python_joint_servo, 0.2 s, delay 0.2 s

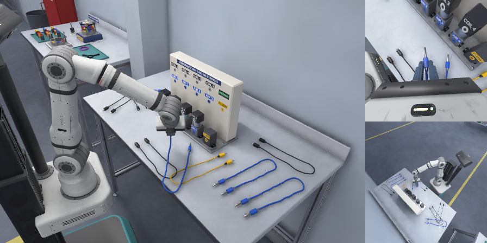R joints 28 4 118 34 64 -110, 458 -83 102, 21 46 -86, 91 -42 0, 13. Torso joints 372. Base. Camera 84 -912 811, 37 72 -58, 89 -46 0
arm.servo_j([0.487, 0.065, 2.064, 0.592, 1.126, -1.918])
arm.gripper.move(0.013)
torso.move(0.372)
base.move(0.000, 0.000, 0.000)

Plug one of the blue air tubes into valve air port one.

arm.servo_j([0.254, -0.123, 2.100, 0.585, 1.001, -1.404])
arm.gripper.move(0.000)
